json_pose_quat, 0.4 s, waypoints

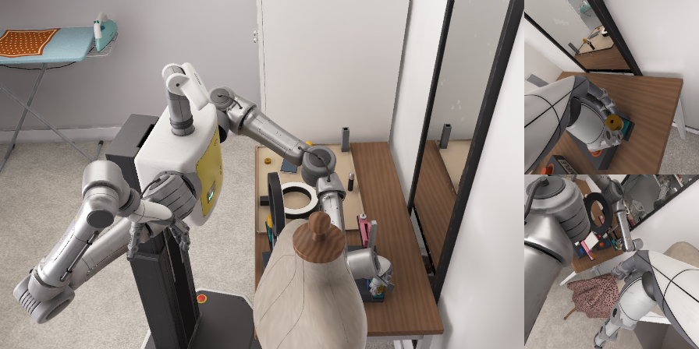R 129 -428 570, -3 -23 -97, 76 63 -17, 104, tips 9 -10 133, 25 112 135, 7 113 135, -11 113 131. L 662 -119 153, -2 -1 -100, -41 -91 2, 28, tips 15 -29 134, 25 -74 135, 6 -74 135, -11 -43 71. Base. Camera 588 -1190 1515, -19 73 -65, 98 22 -4
{"right": {"position": [0.129, -0.428, 0.570], "rotation": [0.032, 0.415, 0.903, -0.110], "gripper": 0.104, "thumb": [0.009, -0.010, 0.133], "index": [0.025, 0.112, 0.135], "middle": [0.007, 0.113, 0.135], "ring": [-0.011, 0.113, 0.131]}, "left": {"position": [0.662, -0.119, 0.153], "rotation": [0.009, 0.978, -0.210, -0.006], "gripper": 0.028, "thumb": [0.015, -0.029, 0.134], "index": [0.025, -0.074, 0.135], "middle": [0.006, -0.074, 0.135], "ring": [-0.011, -0.043, 0.071]}, "base": [0.000, 0.000, 0.000]}

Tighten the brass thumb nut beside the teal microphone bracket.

{"right": {"position": [0.130, -0.427, 0.570]}, "left": {"position": [0.662, -0.120, 0.154], "rotation": [0.010, 0.914, -0.405, -0.006], "gripper": 0.023, "thumb": [0.015, -0.030, 0.134], "index": [0.025, -0.068, 0.135], "middle": [0.007, -0.073, 0.135], "ring": [-0.011, -0.043, 0.070]}}
